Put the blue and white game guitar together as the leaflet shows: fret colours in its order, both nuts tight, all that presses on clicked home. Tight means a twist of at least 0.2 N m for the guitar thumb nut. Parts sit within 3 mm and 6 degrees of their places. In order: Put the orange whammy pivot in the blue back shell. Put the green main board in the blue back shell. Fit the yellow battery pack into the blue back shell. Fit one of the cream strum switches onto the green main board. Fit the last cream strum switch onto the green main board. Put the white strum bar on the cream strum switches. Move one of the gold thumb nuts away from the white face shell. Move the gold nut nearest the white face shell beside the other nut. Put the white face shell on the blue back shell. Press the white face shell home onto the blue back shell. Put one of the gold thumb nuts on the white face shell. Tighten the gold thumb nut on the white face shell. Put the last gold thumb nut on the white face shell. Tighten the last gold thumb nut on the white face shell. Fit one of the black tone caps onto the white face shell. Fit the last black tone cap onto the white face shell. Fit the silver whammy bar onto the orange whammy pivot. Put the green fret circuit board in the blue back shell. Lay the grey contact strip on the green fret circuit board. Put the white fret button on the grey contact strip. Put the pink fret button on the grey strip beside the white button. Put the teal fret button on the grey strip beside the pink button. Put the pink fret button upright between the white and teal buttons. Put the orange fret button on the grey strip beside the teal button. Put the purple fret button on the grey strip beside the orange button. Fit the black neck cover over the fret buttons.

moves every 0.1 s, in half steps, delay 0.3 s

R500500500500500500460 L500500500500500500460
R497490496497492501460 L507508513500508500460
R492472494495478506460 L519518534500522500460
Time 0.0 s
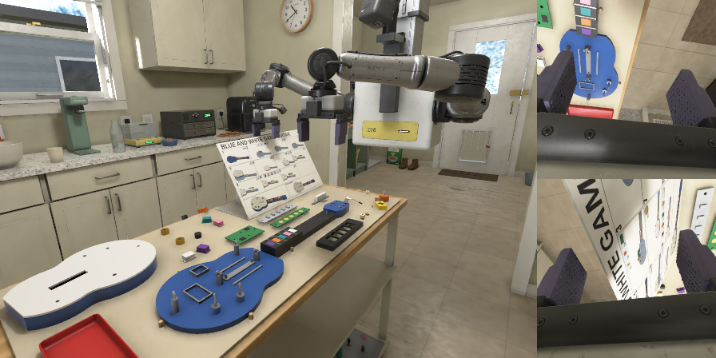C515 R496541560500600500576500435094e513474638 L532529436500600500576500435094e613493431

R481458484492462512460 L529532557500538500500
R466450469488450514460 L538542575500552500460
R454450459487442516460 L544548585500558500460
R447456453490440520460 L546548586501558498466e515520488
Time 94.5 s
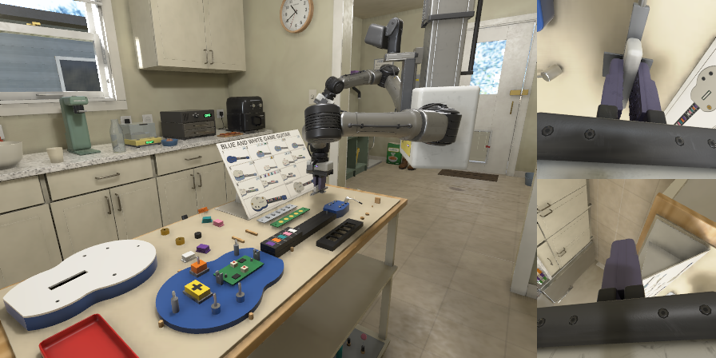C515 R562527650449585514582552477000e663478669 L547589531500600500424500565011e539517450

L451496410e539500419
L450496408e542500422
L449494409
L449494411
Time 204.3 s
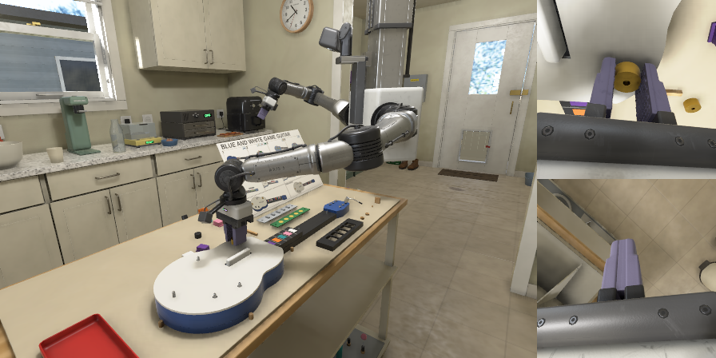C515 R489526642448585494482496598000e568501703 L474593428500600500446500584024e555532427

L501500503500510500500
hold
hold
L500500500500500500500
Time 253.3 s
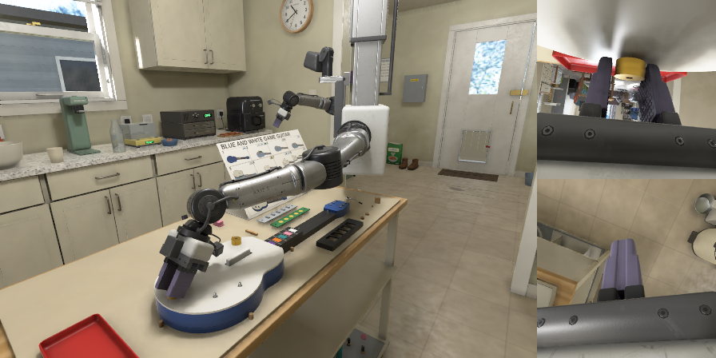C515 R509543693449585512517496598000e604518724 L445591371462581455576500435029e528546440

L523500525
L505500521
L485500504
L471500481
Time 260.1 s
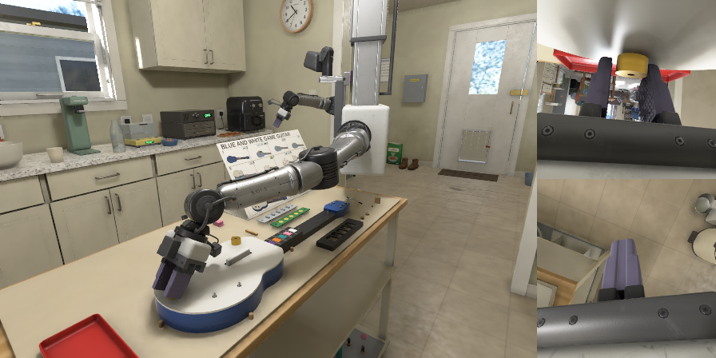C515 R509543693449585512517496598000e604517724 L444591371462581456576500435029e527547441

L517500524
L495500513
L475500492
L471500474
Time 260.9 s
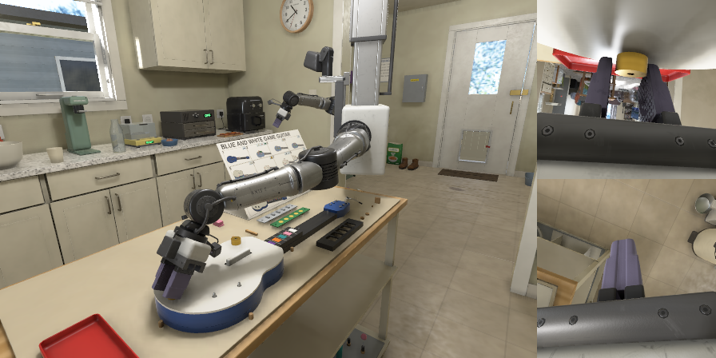C515 R509543693449585512517496598000e604517724 L444591371462581455576499434029e526547441

L517500524
L495500515
L477500493
L470498476
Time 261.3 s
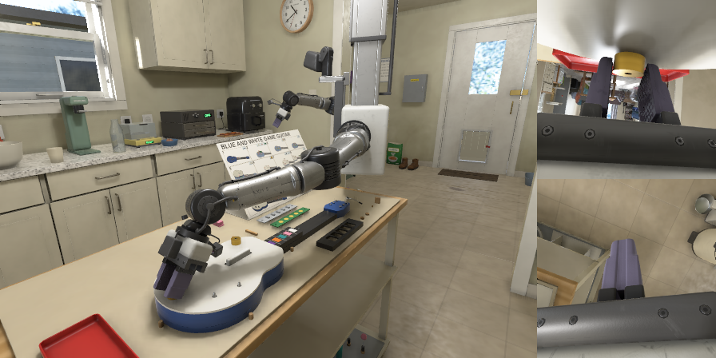C515 R509543693449585512517496598000e604517724 L448591374461581455575500434029e536545435

L480498477
L499500488
L518500509
L529500523
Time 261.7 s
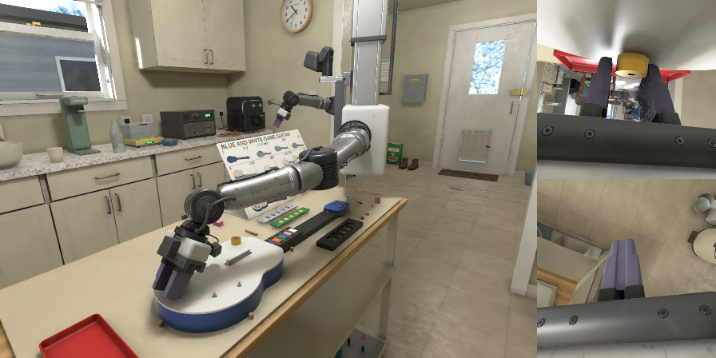C515 R509543693449585512517496598000e604517724 L445591371462581455576499435030e527547441

L517502524
L495502513
L477500493
L470498476
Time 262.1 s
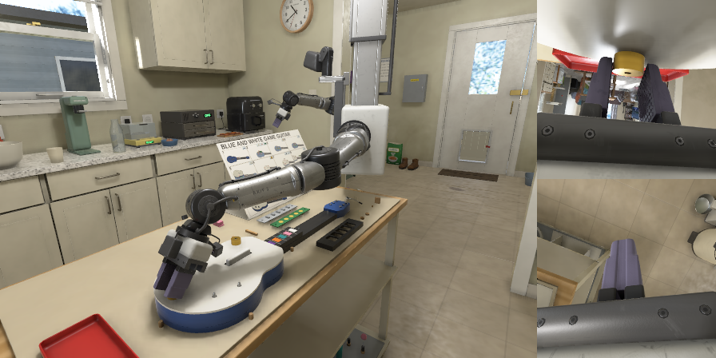C515 R510543693449585512517496598000e604517724 L448591374461581455575500434029e536545436

L477498484
L487500495
hold
hold
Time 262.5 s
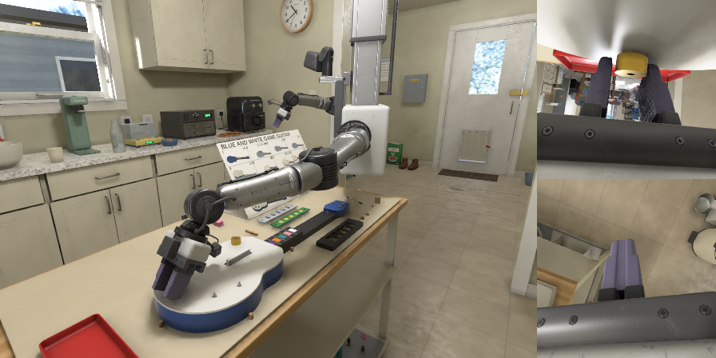C515 R509543693449585512517496598000e604517724 L444591371462581455576500435030e527547441

L501500498
L508498497
L520498510
L529500523500498500500
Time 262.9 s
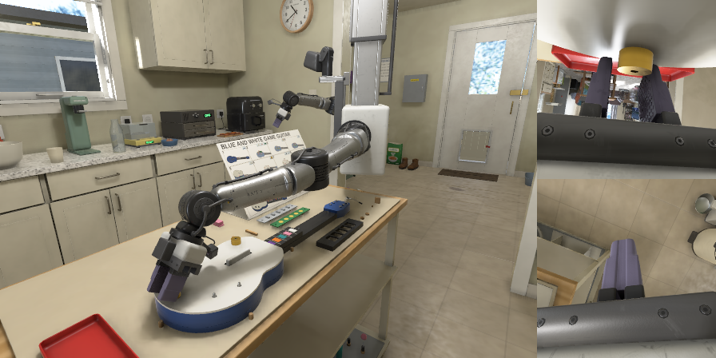C515 R509543693449585512517496598000e604517724 L444591371462581455575500434029e526547441

L517502524
L495502515
L477500493
L470498476
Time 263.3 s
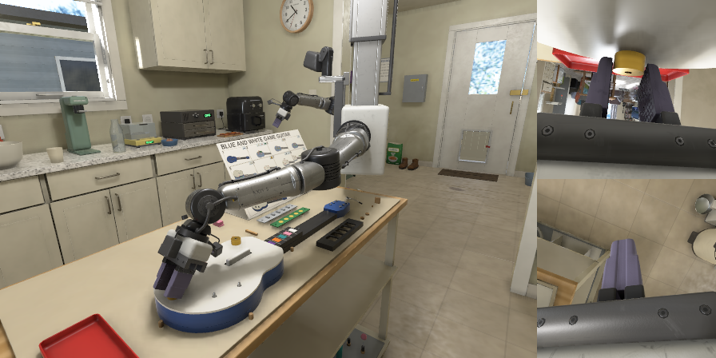C515 R509543693449585512517496598000e605517724 L448591374462581455576500435029e536545436

L480498477
L501498489
L518500509
L529502523
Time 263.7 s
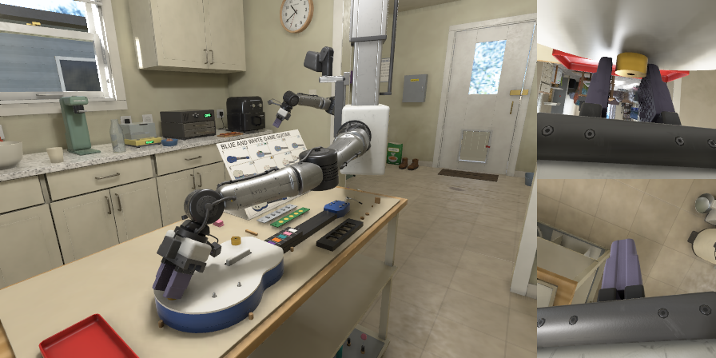C515 R509543693449585512517496598000e604517724 L444591371462581455576500435029e527547441

L517502524
L495500513
L477500493e463502519
L470498476
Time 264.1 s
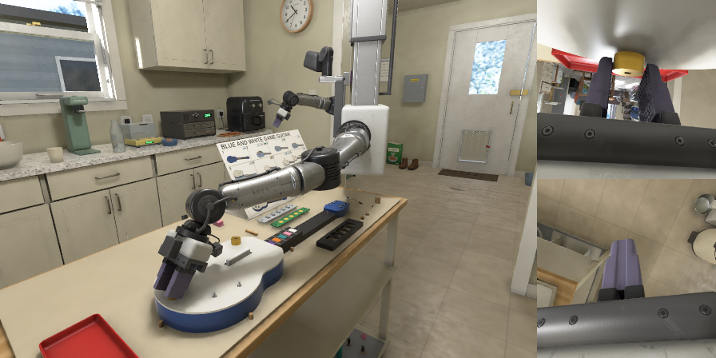C515 R509543693449585512517496598000e604517724 L448591374462581455576500435029e536545435

L482496478
L499498488
L518500509
L527502522
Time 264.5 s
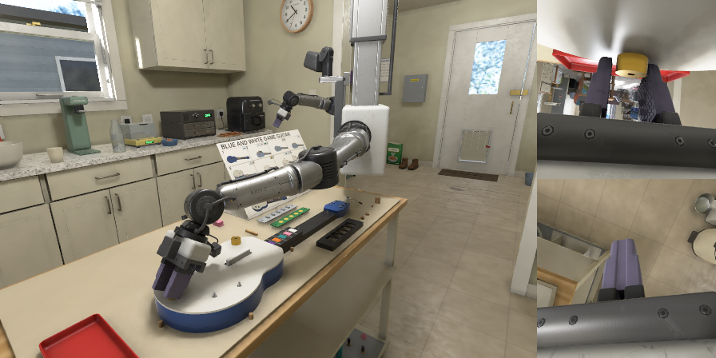C515 R509543693449585512517496598000e604518724 L444591371462581455576500435029e527546441

L513502513
L492500498500498500500
L488498494500488500500
L495498497500478500500
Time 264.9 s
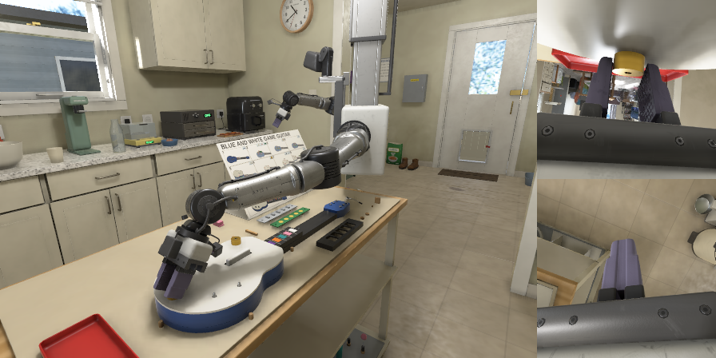C515 R510543693449585512517496598000e605517724 L448591373462581455576500435029e535545436

L504500497500472500500
L504500497500470500500
L501500498500470500500
L502500501500474500500
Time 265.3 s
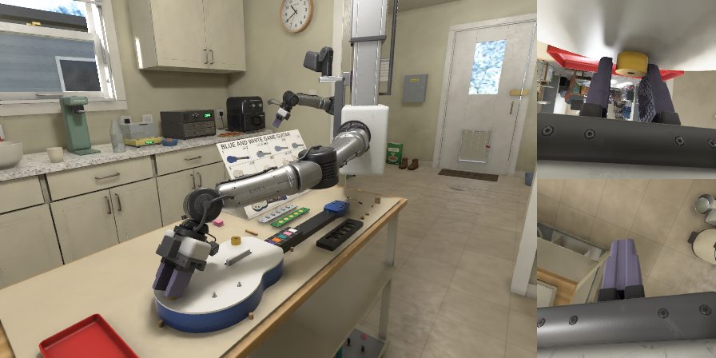C515 R509543693449585512517496598000e604517724 L446591372469581450584500446029e530546439

L502500501500484500500
hold
L500500500
hold
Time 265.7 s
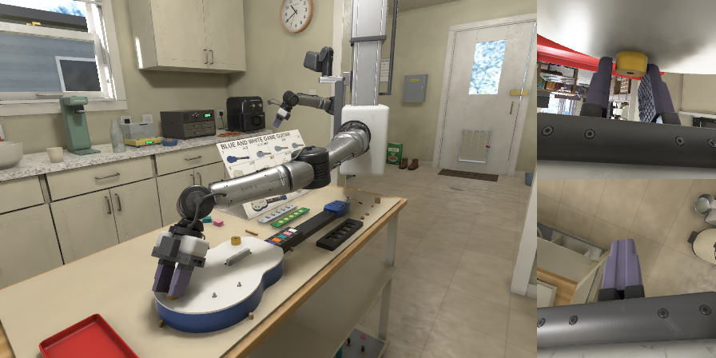C515 R509543693449585512517496598000e604517724 L447591372478581445592500462029e526546442

L500500500500500500471
hold
hold
hold
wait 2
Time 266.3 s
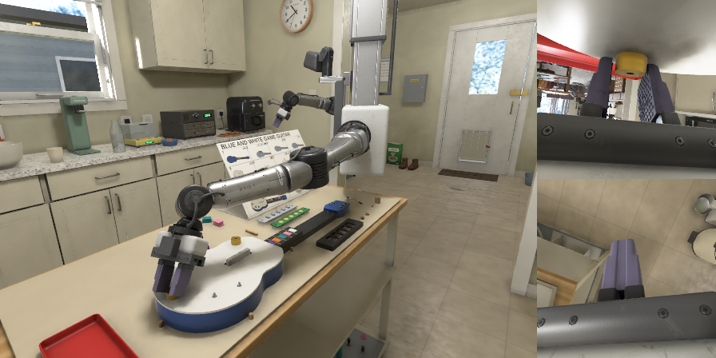C515 R509543693449585512517496598000e604517724 L447591372479581445593499463027e525546442

hold
L498500499499510502500
L498500499502522501500
L498500499502526501500
L498500499499524502500
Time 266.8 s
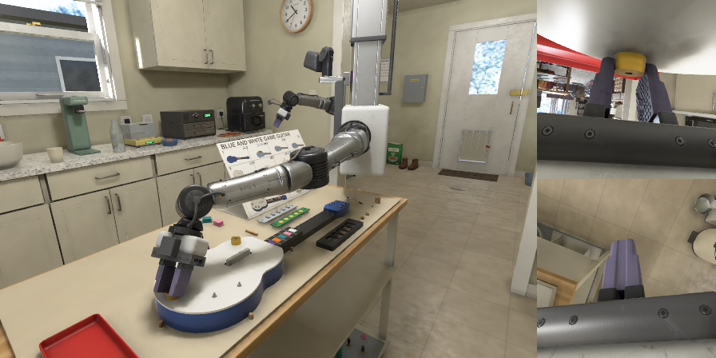C515 R509543693449585512517496598000e604517724 L447591372478581445593499462026e526546441

L498500499499518502500
L498500499500512500500
L500500500500498500500
hold
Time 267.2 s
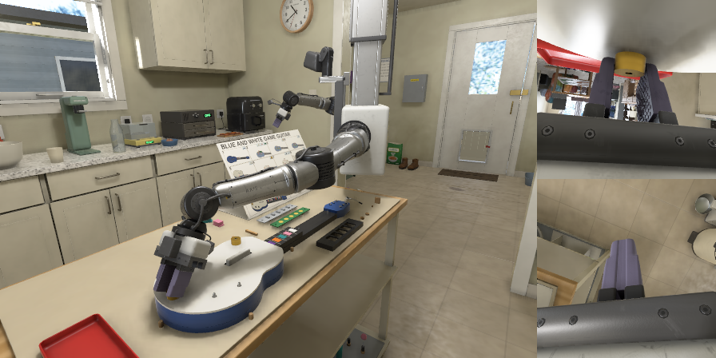C515 R509543693449585512517496598000e605517724 L447591372468581450584500446026e530546439

L500500500500498500500
hold
hold
L501500498500508500500
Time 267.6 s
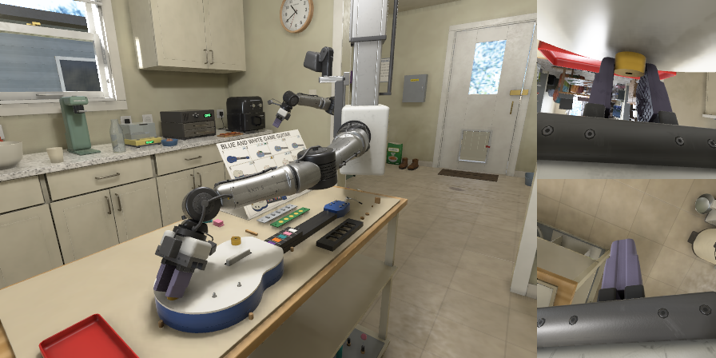C515 R509543693449585512517496598000e604518724 L447591372468581451584500446026e530546439

L501500498500516500500
L501500498500520500500
L500500500500518500500
L501500498498510499500
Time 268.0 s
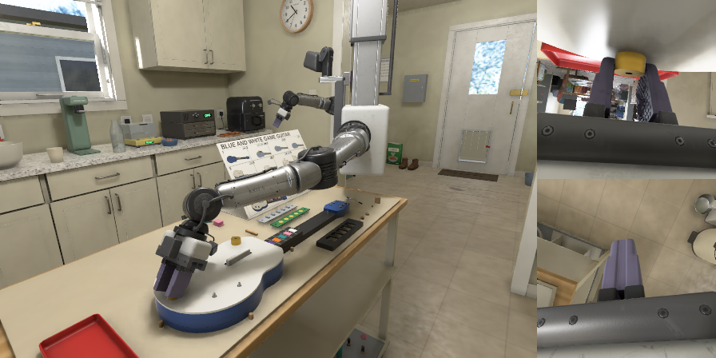C515 R509543693449585512517496598000e604517724 L446591372465581453580500441026e531546438

hold
hold
L501500498500510500500
L501500498500520500500
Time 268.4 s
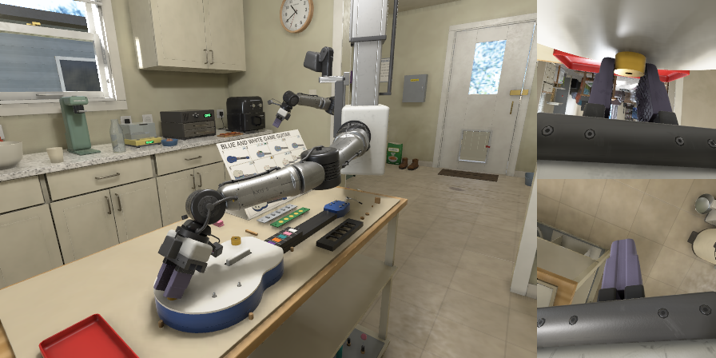C515 R509543693449585512517496598000e604517724 L446591373461581456575500434026e532546437

L501500498498524499500
L501500498498522499500
L500500500498522499500
L500500500498524499500
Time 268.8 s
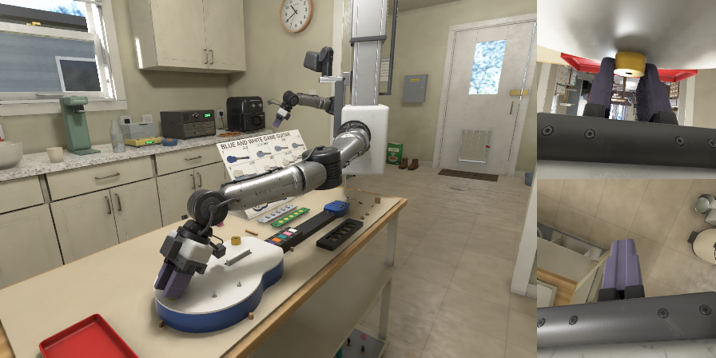C515 R509543693449585512517496598000e604517724 L446591373456581461567500425026e533546437

L500500500500524500500
L500500500500522500500
L500500500498522499500
L500500500498522499500
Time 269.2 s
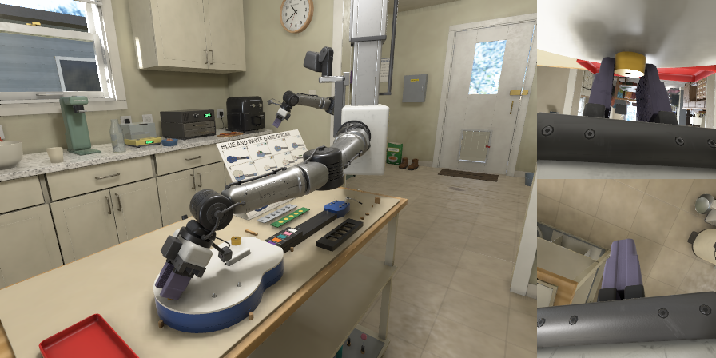C515 R509543693449585512517496598000e604517724 L445591373449581470551500414026e534546437

L501500498500514500500
hold
hold
L501500498498500499510
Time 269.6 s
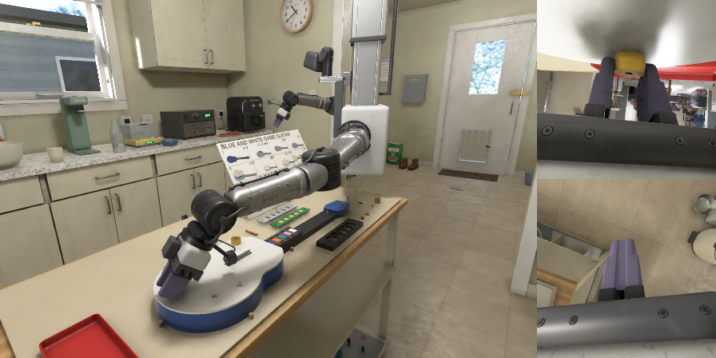C515 R509543693449585512517496598000e604517724 L445591374446581476540500408026e532547437

L501500498498500499503
L502500496500498500500
L503500495500488500500
L502500496500476500500
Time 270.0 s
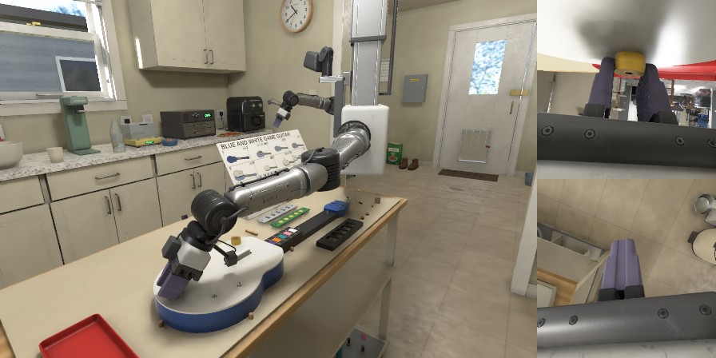C515 R509543693449585512517496598000e604517724 L445591374446581476540500408026e532547437

L501500498500472500500
L503500495498470499500
L503500495500470500500
L504498496500470500500
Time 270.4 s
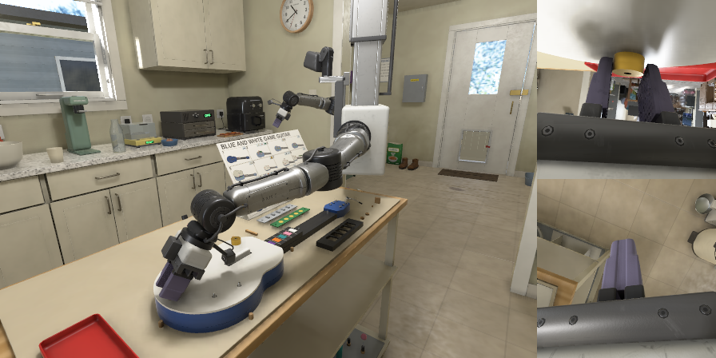C515 R509543693449585512517496598000e604517724 L446591373451581467555500417029e534546437

L512500504500470500500
L515500510500472500500
L508500511500484500500
L497500505
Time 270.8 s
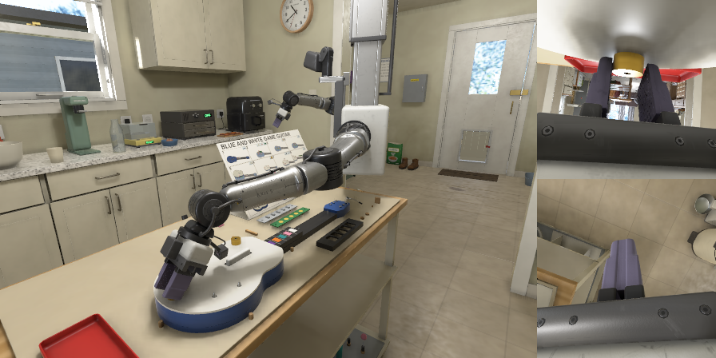C515 R509543693449585512517496598000e604517724 L447591373460581457573500431029e535545436

L481500488501500498500
L473500473
L485500477
L506500488
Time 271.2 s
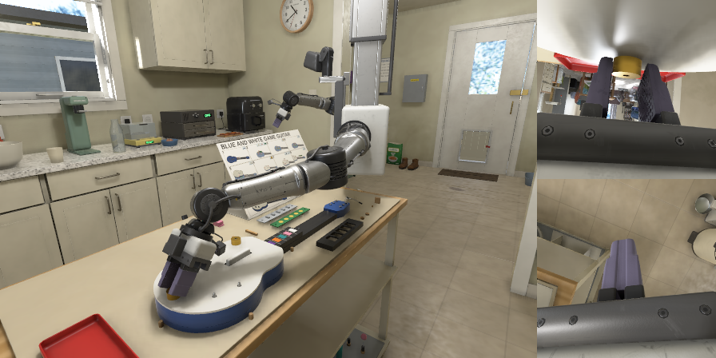C515 R510543693449585512517496598000e604517724 L447591373462581455576499435029e533546437

L523500507
L530502524
L520502523
L501500512
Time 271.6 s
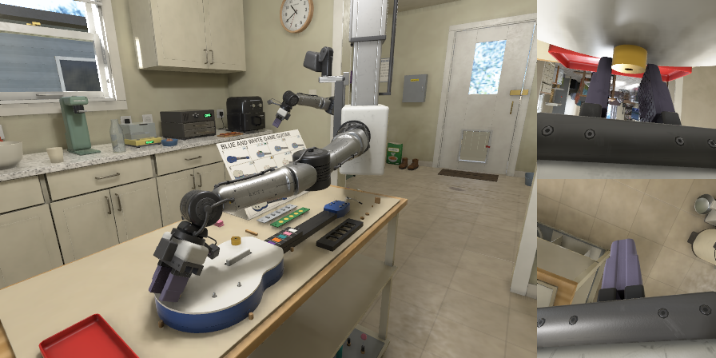C515 R509543693449585512517496598000e605517724 L446591372462581455576500435029e530547439

L480500490
L472500475500500500500
L485500477
L506500488
